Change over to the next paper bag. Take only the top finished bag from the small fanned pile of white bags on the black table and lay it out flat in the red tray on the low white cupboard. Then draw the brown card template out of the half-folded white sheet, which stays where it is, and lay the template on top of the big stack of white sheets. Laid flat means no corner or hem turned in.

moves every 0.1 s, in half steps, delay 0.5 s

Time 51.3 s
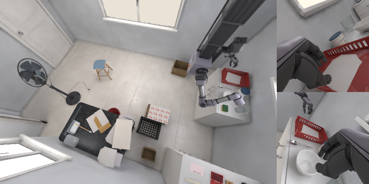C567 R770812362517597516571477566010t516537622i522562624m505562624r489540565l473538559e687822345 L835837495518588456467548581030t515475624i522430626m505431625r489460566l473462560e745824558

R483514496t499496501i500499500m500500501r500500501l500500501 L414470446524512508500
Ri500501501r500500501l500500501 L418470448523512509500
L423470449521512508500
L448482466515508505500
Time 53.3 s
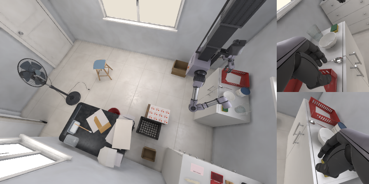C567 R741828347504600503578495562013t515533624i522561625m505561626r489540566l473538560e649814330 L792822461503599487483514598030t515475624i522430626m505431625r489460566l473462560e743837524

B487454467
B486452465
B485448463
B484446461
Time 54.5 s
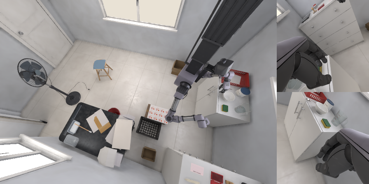C567 R667828290505600502592495538013t515533624i522561625m505561626r489540566l473538560e577813300 L748822385499599486511514598030t515475624i522430626m505431625r489460566l473462560e720837460

B477427447
B478427448
B477425446
B477424445
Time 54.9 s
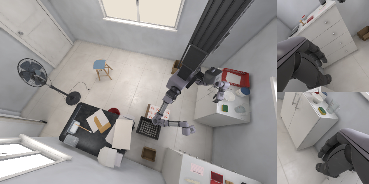C567 R626827269505600501597495525013t515533624i522561625m505561626r489540566l473538560e538813292 L719822353497599487524514596030t515475624i522430626m505431625r489460566l473462560e702837431

B476423444
B477424445
B477425446
B477425446
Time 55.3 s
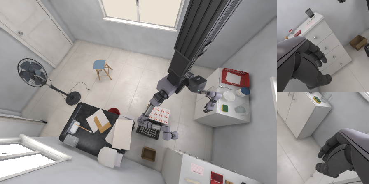C567 R578828254505600500599495510013t515533624i522561625m505561626r489540566l473538560e495813290 L682822323495599487538514591030t515475624i522430626m505431625r489460566l473462560e678837403

B476424445
B476424445
B477426446
B478426447
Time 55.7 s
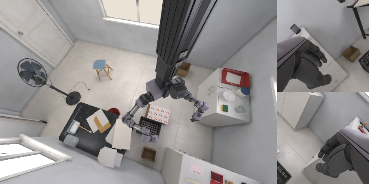C567 R524827246505600499600495494013t515533624i522561625m505561626r489540566l473538560e448813295 L639822297493599488553514584030t515475624i522430626m505431625r489460566l473462560e647837377

B478427448
B478427447
B478430449
B479432451
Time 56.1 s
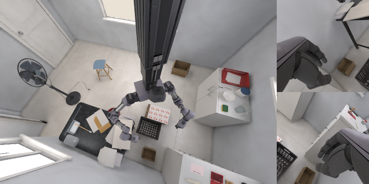C567 R471827247505600498597495478013t515533624i522561625m505561626r489540566l473538560e404813307 L592822279491599490565514575030t515475624i522430626m505431625r489460566l473462560e614837357

B479432451
B481434452
B481436454
B482439456
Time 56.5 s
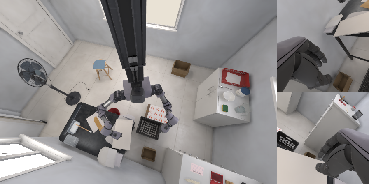C567 R421827255504600498593495463013t515533624i522561625m505561626r489540566l473538560e364813325 L546822268489599491576514564030t515475624i522430626m505431625r489460566l473462560e578837342

B482441458
B483443459
B484445460
B485449463
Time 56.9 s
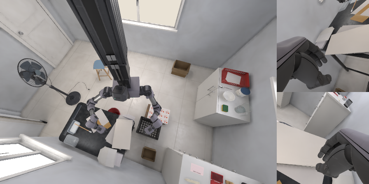C567 R377827270504600497587495451013t515533624i522561625m505561626r489540566l473538560e330813347 L502822265489599493584514552030t515475624i522430626m505431625r489460566l473462560e545837334

B486451465
B487454467
B489459470
B490462473
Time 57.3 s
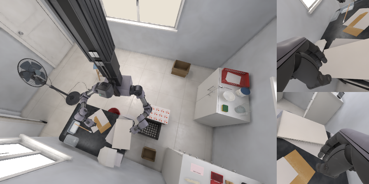C567 R342827287504600497580495441013t515533624i522561625m505561626r489540566l473538560e303813370 L465822268488599494590514542030t515475624i522430626m505431625r489460566l473462560e514837330

B490465475
B491469478
B492472480
B494476483
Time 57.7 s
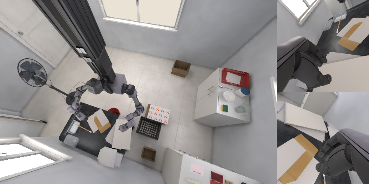C567 R313827305503600496574495433013t515533624i522561625m505561626r489540566l473538560e282813391 L434822273487599495593514533030t515475624i522430626m505431625r489460566l473462560e489837330

B495480485
B496484488
B496488491
B497491494
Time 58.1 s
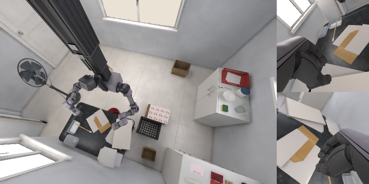C567 R295827318503600496569495428013t515533624i522561625m505561626r489540566l473538560e269813408 L413822278487599496595514526030t515475624i522430626m505431625r489460566l473462560e471837332

hold
hold
hold
hold
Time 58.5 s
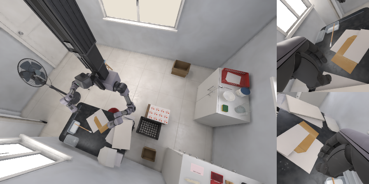C567 R285827327503600496566495425013t515533624i522561625m505561626r489540566l473538560e262813418 L401822282487599497596514522030t515475624i522430626m505431625r489460566l473462560e460837333

hold
hold
hold
hold
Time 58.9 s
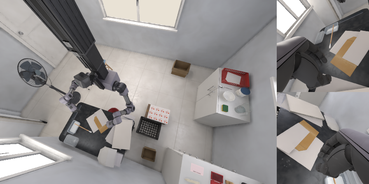C567 R283827328503600496566495425013t515533624i522561625m505561626r489540566l473538560e261814421 L399822283487599497597514522030t515475624i522430626m505431625r489460566l473462560e458837334

R524530482500494500500 L467522492503500508500
R549560465500486500500 L431546484505500516500
R569578452500482500500 L411560478507502519500
R569578452501480502500 L411560478506502520500
R570580454501480502500 L407562480506502520500
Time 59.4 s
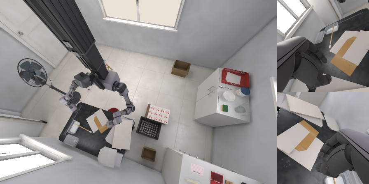C567 R283827328503600496566495425013t515533624i522561625m505561626r489540566l473538560e261814421 L399822283487599497597514522030t515475624i522430626m505431625r489460566l473462560e458837334

R570578454501480502500 L409562479506500520500
R572580452501480502500 L406562479507500522500
R571580451501480502500 L405564477507500522500
R570578454501480502500 L409562479506500520500
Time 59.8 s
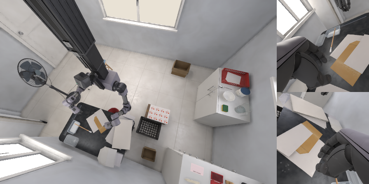C567 R291837322504600496571495430013t515533624i522561625m505561626r489540566l473538560e279833407 L388830280478598500595521522030t515475624i522430626m505431625r489460566l473462560e441842339

R567578453501480502500 L406564479506500520500
R559570458501484502500 L408562478504500521500
R553564464498486501500 L407562476505500523500
R531546478498492501500 L408562478507500522500
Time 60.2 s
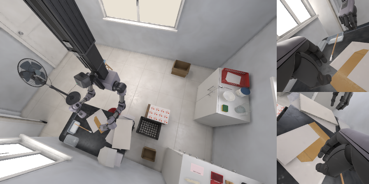C567 R305854313504600497581495441013t515533624i522561625m505561626r489540566l473538560e310845390 L368843276464593506591534522030t515475624i522430626m505431625r489460566l473462560e423844345

R514532491 L408564478507500522500
R499520498 L416558480506500520500
R498518501 L426554480503500517500
R500518500 L455540486502498511500
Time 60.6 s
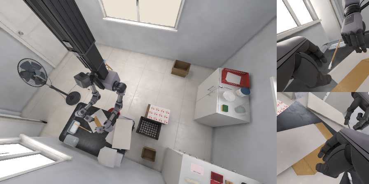C567 R319870303503600499588496452013t515533624i522561625m505561626r489540566l473538560e330845380 L348855272451587510586546523030t515475624i522430626m505431625r489460566l473462560e413842346

R500518500 L486528492
R501520502 L501522497
R501520502 L503520498
R500514500 L501520497
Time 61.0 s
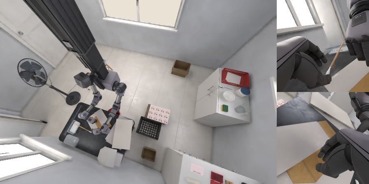C567 R323878300503600499590497456013t515533624i522561625m505561626r489540566l473538560e334844379 L328868268439578516578557525030t515475624i522430626m505431625r489460566l473462560e406836338

L501520497
L502520499
L503520501
L503520501
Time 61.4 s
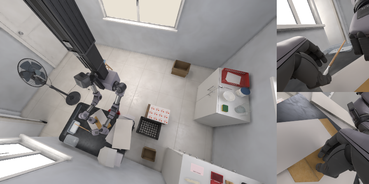C567 R323882300503600499590497456013t515533624i522561625m505561626r489540566l473538560e334844379 L323875267435574516576560526030t515475624i522430626m505431625r489460566l473462560e404832333

Rt499498501 L503520501
Rt499497501 L501518502t499503501
Lt498507502
Lt497510502
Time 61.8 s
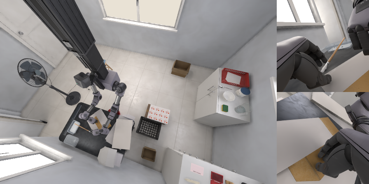C567 R323882300503600498590497456012t516534624i522561625m505561626r489540566l473538560e334844379 L322879266435575516575560526030t515475624i522430626m505431625r489460566l473462560e405830331

Lt496513502
Rt499496501 Lt495514502
Lt495516502
R500508504t499495501 Lt494517502
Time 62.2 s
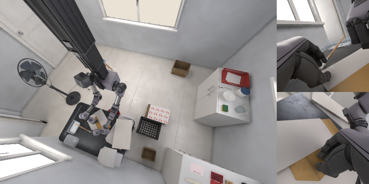C567 R323882300503600498590497456011t515534624i522561625m505561626r489540566l473538560e334844379 L323882266435574516575560526022t517468623i522430626m505431625r489460566l473462560e405829328

R493508511 Lt494518502
R483508522 Lt494519502
R472508534500498500500t499494502 Lt493520502
R463508540 Lt493521502
R461506543502496499500t501492502 Lt492522502
R460506549t502490502 Lt492522502
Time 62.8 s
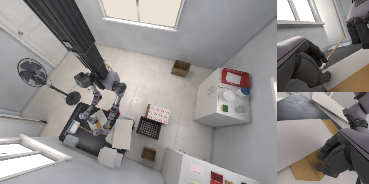C567 R323882300503600498590497456011t515534624i522561625m505561626r489540566l473538560e334844379 L322881266435574516575560526024t517469623i522430626m505431625r489460566l473462560e405829328

R459506547502496499500t502490502 Lt491523502
R459508544 Lt491523501
R459506544502496499500t501496501 Lt491524501
R459506544t501497501 Lt490524501
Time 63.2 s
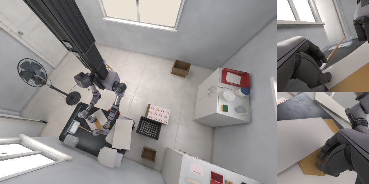C567 R317882305503600497590497457009t513537624i522561625m505561626r489540566l473538560e329846384 L322881266435574516575561526025t517471623i522430626m505431625r489460566l473462560e404829328

R458506546 Lt490525501
R458506546500496500500m500501500 Lt490526500
R459506544
R461506543503496501500 Lt489526500
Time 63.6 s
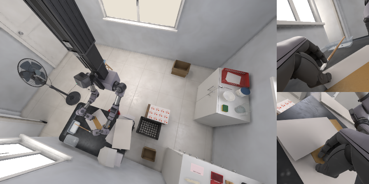C567 R309882313503600498591496459014t515532625i522561625m505560625r489540566l473538560e320848391 L322881266435574516575561526026t517472624i522430626m505431625r489460566l473462560e404829328

R474506533t500496500 Lt489527500
hold
Rt500496500 Lt489527499
R502506503500500500500
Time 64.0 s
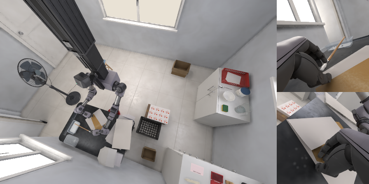C567 R301883321503600498592496461013t515533625i522561625m505561625r489540566l473538560e310847400 L322880266435574516575561526027t517473624i522430626m505431625r489460566l473462560e404829328

Lt488527499
R500504504t500498501
R500494504t499499501m500499500
R502480503 Lt488528499
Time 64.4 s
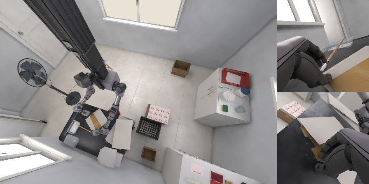C567 R296883326503600499593497462015t515531624i522561625m505561625r489540566l473538560e303846405 L321880266435574516575561526028t516474624i522430626m505431625r489460566l473462560e404829328

R503466501t500502500
R503464498t500503499 L509518504
R520476480500504500500m500501500 L509500504t489527499
R543490456500510500500 L509478504
R560498438501514497500 L511470503
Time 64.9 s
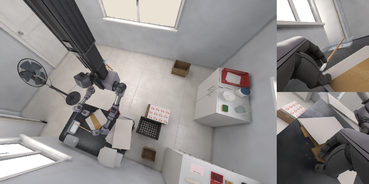C567 R296882326503600499593497462016t515530625i522561625m505561625r489540566l473538560e303846406 L321880266435574516575561526028t515474624i522430626m505431625r489460566l473462560e404829328

R563500434500514500500 L507474503t497513500
R539506457500510500500 L493484488500496500500t502501501
R514514482 L482494476501490497500t508483502
R499522498 L483506477t509479501
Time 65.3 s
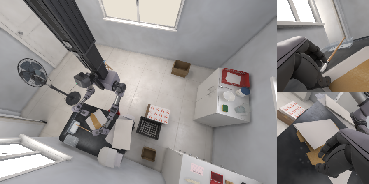C567 R298876324503600498592497461013t515532624i522561625m505561625r489540566l473538560e303846404 L321879266435574516575560526035t510481624i522430626m505431625r489460566l473462560e404830329

R498522501 L492516491502496499500t507482500
R501520502 L502524499t504490500
R503520501 L504524500t502495500
R500516500 L500520500
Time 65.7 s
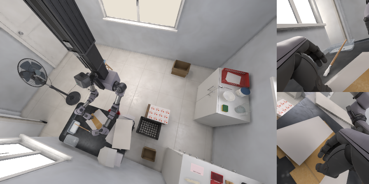C567 R309876313504600499588496453014t515533624i522561625m505561625r489540566l473538560e317847392 L322874264435575514575560528052t506497624i522430626m505431625r489460566l473462560e404832332

R500510500 L498518501
R500508500 L498516501
R500508500 L500516500t499501500
R501508502 L501514502t499504500
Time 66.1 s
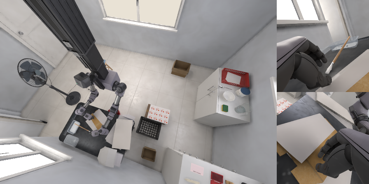C567 R308881313504600498588496453014t515533624i522561625m505561625r489540566l473538560e318848393 L321878262436575513575559530032t515477625i522430626m505431625r489460566l473462560e403829329

hold
R502508503500500500500t499499501 Lt497509501
Lt497511502
Rt499498501 Lt496512502
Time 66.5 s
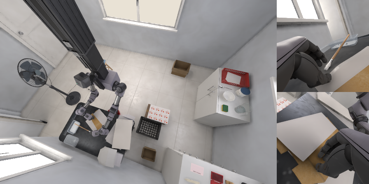C567 R308882313503600498588496453013t515533624i522561625m505561625r489540566l473538560e318848393 L320881262436575513575559530026t516472624i522430626m505431625r489460566l473462560e403827326

R495508510 Lt496513502
R484508520 Lt496514502
R471508530t499496501 Lt495515502
R461508539500498500500 Lt495516502
R457506541t500493502 Lt494517502
R456506542502496499500t500492502 Lt494517502
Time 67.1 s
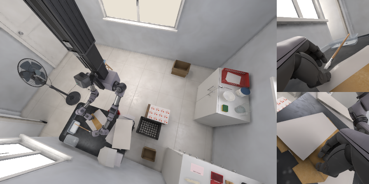C567 R308882313503600498588497453012t516534624i522561625m505561625r489540566l473538560e319848393 L320881262436575513575559530024t517470623i522430626m505431625r489460566l473462560e403826325

R456506542t500492502 Lt494518502
R452508544500496500500t500492501 Lt494519501
R455508545500496500500t500492501 Lt493519501
R456508547502496499500t500491502 Lt493519501
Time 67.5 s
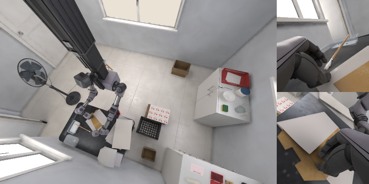C567 R303882317503600498588497453010t515537624i522561625m505561625r489540566l473538560e313848398 L320881262435575513575559530025t517471623i522430626m505431625r489460566l473462560e403826325

R457508548502496499500t500491502 Lt493520501
R456508554500494500500t500491502
R456508554500494500500t500491502 Lt492520501
R458508553502496499500t500490502 Lt492521501
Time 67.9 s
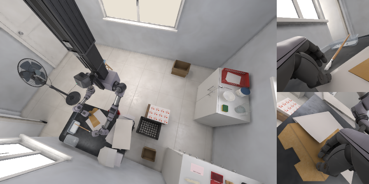C567 R294882325503600498589497455011t515536624i522561625m505561625r489540566l473538560e301845407 L320881262435575513575559530027t516472624i522430626m505431625r489460566l473462560e403826325

R458508553502496499500 L508514505
R459508554502494499500 Lt492521501
R459508554502494499500 Lt492522501
R456508554502494499500t501491502
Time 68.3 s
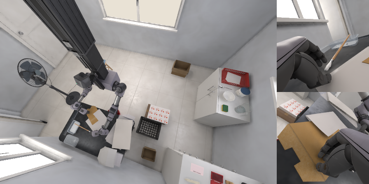C567 R285882333503600498591497459012t515534624i522561625m505561625r489540566l473538560e290841416 L320880262435575513575559530028t516473624i522430626m505431625r489460566l473462560e403826325

R458508550
R465508546500496500500 Lt491522500
R472508539t501491502 Lt491522500
R480508529501496497500 Lt491523500
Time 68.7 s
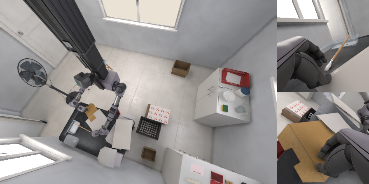C567 R276882343503600498592497462013t514533624i522561625m505561625r489540566l473538560e280833425 L319880262435575513575559530028t516474624i522430626m505431625r489460566l473462560e403825325

R485508521
R487508520502498499500 Lt491523500
R490510518 Lt490523500
Rt501492502
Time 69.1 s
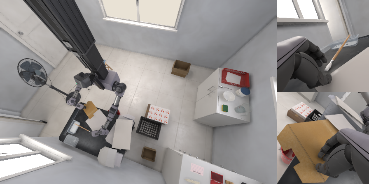C567 R268882352503600498594497465014t515533624i522561625m505561625r489540566l473538560e272824432 L319880262435575513575559530029t516474624i522430626m505431625r489460566l473462560e403825325

hold
hold
R504510510
R503510512 Lt490523499
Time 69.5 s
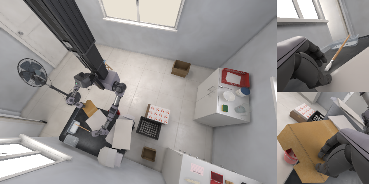C567 R264882356503600499594497467014t515532624i522561625m505561625r489540566l473538560e269820435 L319880262435575513575559530029t516474624i522430626m505431625r489460566l473462560e403825325

R504510514t501490502 L508512505t489523499
R504508514 L505508504
R505502511 L504506502
R504496510t503492501 L501504502t492520500
R502482506 L498502501t493518500
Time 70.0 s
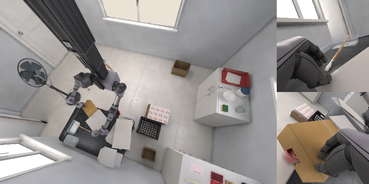C567 R263882357503600499594497467013t514533625i522561625m505561625r489540566l473538560e268819435 L319880262435575513575559530029t516475624i522430626m505431625r489460566l473462560e403825325

R501468502t501498500 L496498500t495515500
R501452497t499506499 L498490501t496513500
R505440492i500501500m500501500 L503480501t497509500
R515436472497506495500 L505462504t500503501
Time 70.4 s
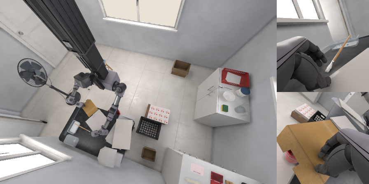C567 R264882358503600499594497467018t515528626i522561625m505561625r489540566l473538560e267818436 L319879261435575513575559530034t512479624i522430626m505431625r489460566l473462560e402825325

R525440449495512492500t499502499i500502500m500502500 L511444503t505490501
R533440432494516490500i500502500 L544442503t506485500
R534440427494516490500 L581450505t506486500
R537440427494516490500t500498500i500502500m500502500 L605456509500500500500t503491499
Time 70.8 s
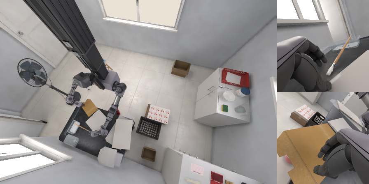C567 R264874358503600499594497467019t516527626i522561625m505561625r489540566l473538560e263812438 L318877261436576513575558530045t508491624i522430626m505431625r489460566l473462560e401825326

R535442428494514490500 L610458509
R533442429494514490500t500498500i500502500m500502500 L606462507
R532442428494516490500 L601468507500500500500t500501500i500499500m500498500
R534440427494516490500t500498500i500502500m500502500 L601480510493490497500t500501500
